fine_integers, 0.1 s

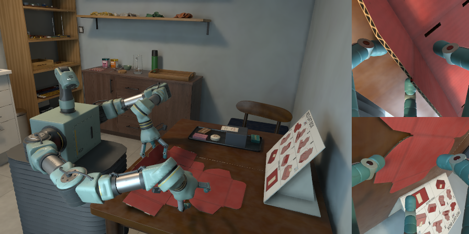R 668 -210 66, 20 69 -69, 19 67 72, 76, tips 0 -45 146, 40 23 147, -40 23 146. L 445 48 29, 34 -4 -94, 94 -10 34, 66, tips 0 41 143, 35 -20 143, -35 -21 143. Base. Camera 793 -962 620, -24 91 -34, 96 27 4
66778,-21033,6630,3818,27678,11805,7591,0,-4542,14620,4016,2321,14664,-3980,2320,14624,44485,4843,2902,21292,19157,3360,6557,0,4100,14316,3508,-2025,14319,-3531,-2055,14287,0,0,0

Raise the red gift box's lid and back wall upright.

66776,-21043,6635,3819,27676,11804,7660,0,-4562,14621,3971,2328,14616,-4034,2350,14619,43219,4989,5059,21079,18961,3673,6590,0,4039,14248,3534,-2053,14325,-3517,-2095,14285,1,-9,-2
